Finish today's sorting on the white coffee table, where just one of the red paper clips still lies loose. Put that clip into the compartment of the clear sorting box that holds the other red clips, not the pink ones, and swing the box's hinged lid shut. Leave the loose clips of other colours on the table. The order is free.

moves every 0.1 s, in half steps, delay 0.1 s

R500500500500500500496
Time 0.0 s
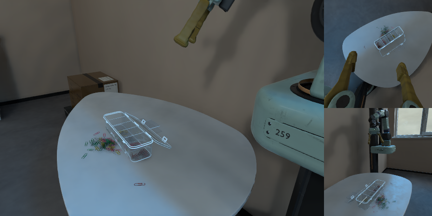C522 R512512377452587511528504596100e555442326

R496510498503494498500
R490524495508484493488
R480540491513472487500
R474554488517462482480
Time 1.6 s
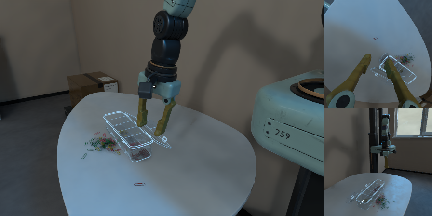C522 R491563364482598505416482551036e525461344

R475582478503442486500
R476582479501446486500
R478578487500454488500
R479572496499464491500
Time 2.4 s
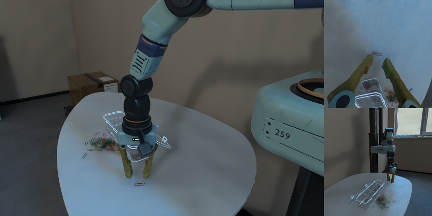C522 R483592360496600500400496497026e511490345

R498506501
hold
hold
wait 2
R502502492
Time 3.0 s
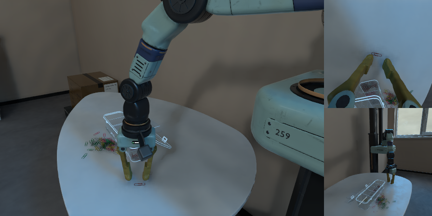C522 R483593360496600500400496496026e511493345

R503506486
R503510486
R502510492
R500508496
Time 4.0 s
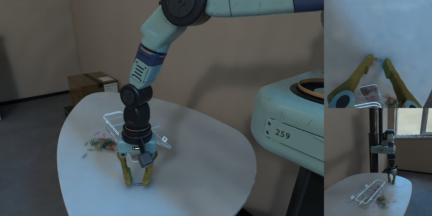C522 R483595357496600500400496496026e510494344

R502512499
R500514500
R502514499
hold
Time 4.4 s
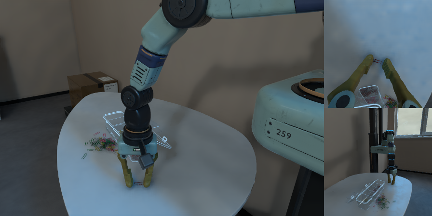C522 R483596357496600500400496496026e510495344

R503514501
hold
hold
hold
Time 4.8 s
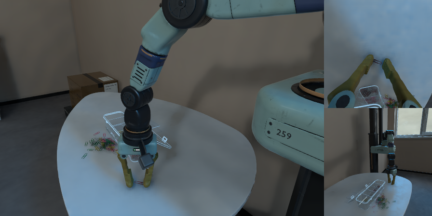C522 R483596357496600500400496496025e510495344

R502514499
hold
hold
hold
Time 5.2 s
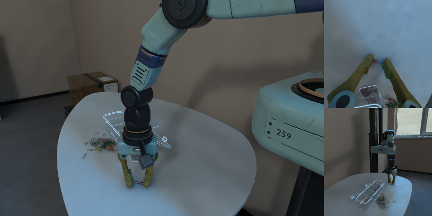C522 R483596357496600500400496496025e510495344

hold
R503514501500500500497
hold
hold
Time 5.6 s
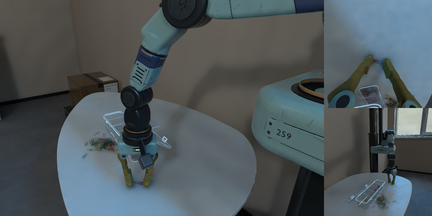C522 R484596357496600500400496496025e510495344

R504514500
R504514500498500501494
hold
R500512500501500502500
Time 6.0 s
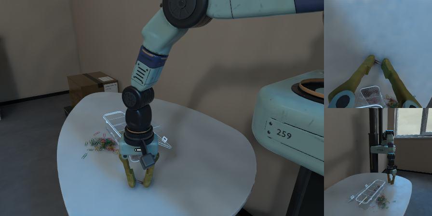C522 R484596357497600499400497496019e510495344

R502514499
R503514501501498502496
R503514501498500501497
R500512500498500501500
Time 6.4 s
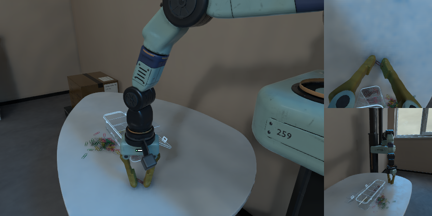C522 R485596357496600500400496496015e510494344

hold
R502514499500500500497
hold
hold
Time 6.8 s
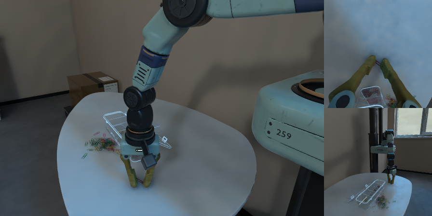C522 R485596357496600500400496496015e510494345

hold
hold
hold
hold
R500512500
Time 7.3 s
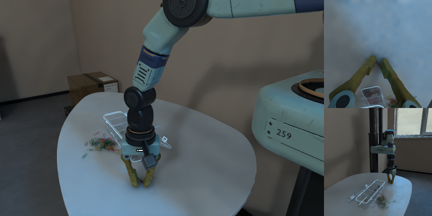C522 R485596357497600500400497496011e510494345

R502514499501500502497
hold
hold
hold
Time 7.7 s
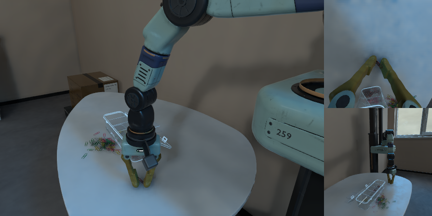C522 R485596357496600500400496496011e510494345

hold
R497512499498500501503
hold
R500512500
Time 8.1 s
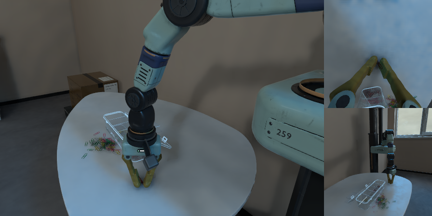C522 R486597357496600500400496496007e510494345

hold
hold
hold
hold
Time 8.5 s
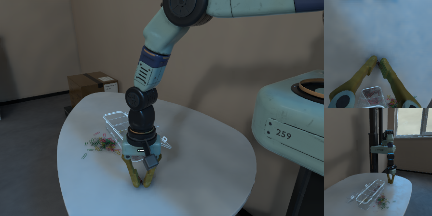C522 R486597357496600500400496496008e510494345

R503512501
R504512500500498500503
R504510500500498500503
R504510500500500500503
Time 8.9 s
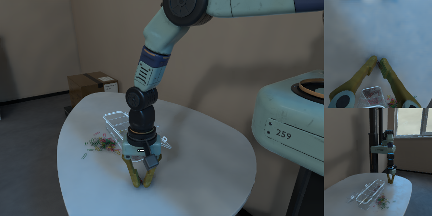C522 R486597357496600500400496496008e510494345

R504510500500500500492
R506508499
R503504501500500500500
hold
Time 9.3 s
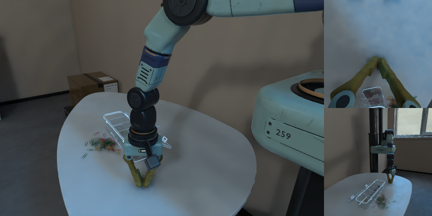C522 R486597357495600500400495496000e510493345

hold
hold
hold
hold
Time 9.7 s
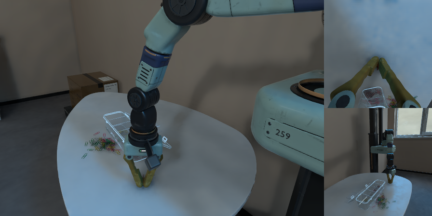C522 R486597357496600500400496496000e510493345

hold
R501488502502498499500
R500470504504498500500
R499452514510492501500
R498444527515488502500
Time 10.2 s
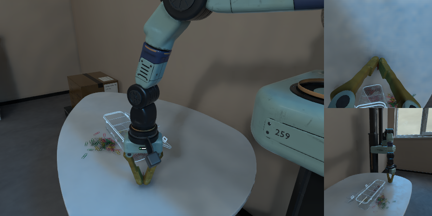C522 R487595358496600501400496495000e511490345

R494442541521482504500
R494442548526478505500
R492450552526476505500
R490462553525476506500
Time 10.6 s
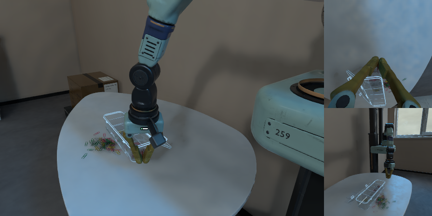C522 R486583364492599512401494484000e513480344

R490476553522476505500
R490486553521476504500
R490494553518474503500
R489496551517474501500
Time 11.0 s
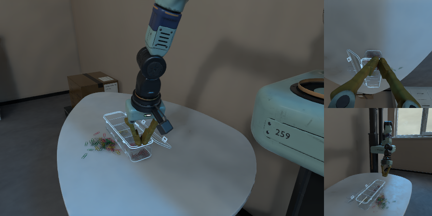C522 R484576376484595528407495464000e515476346

R490496546514480501500
R491498536513486502500
R495500522508490502500
R497498511
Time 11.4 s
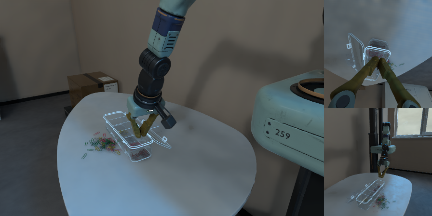C522 R483576384479592533413498451000e517478349

R499498505
hold
hold
hold
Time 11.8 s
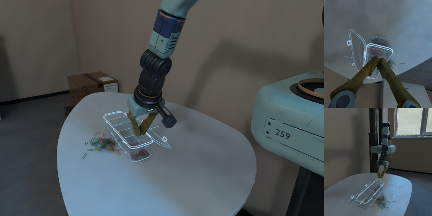C522 R482576387477591535415499448000e517479349

R499514505
R495530510
R492540514
R489540513503498501500
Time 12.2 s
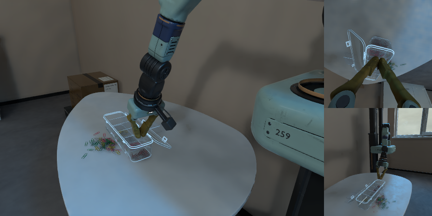C522 R482578387477591535414499448000e516482350

R491540512
R490540511
R494534509
R495526508
